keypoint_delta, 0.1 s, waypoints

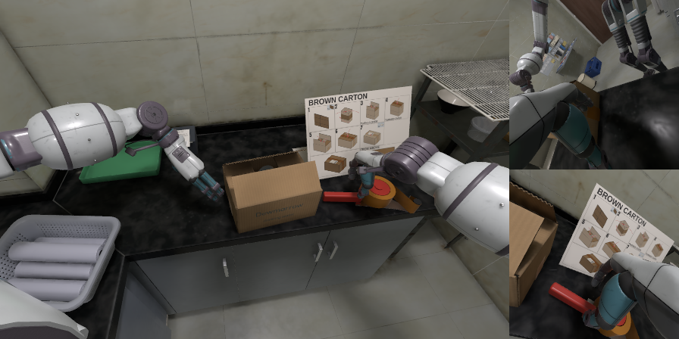R 334 604 522, 0 100 1, 2 -1 100, 55, tips 21 20 153, 30 96 154, 6 96 154. L -171 606 525, 23 95 21, -72 2 70, 119, tips 21 14 152, 30 -130 153, 6 -130 154. Base. Head 20 46. Camera 701, 0 72 70, 100 0 0

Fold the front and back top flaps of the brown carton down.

R500540499500500495500500504t500500500i500500500m500500500 L520500507500500498500500498t500500500i500500500m500500500 B500500500 E499500
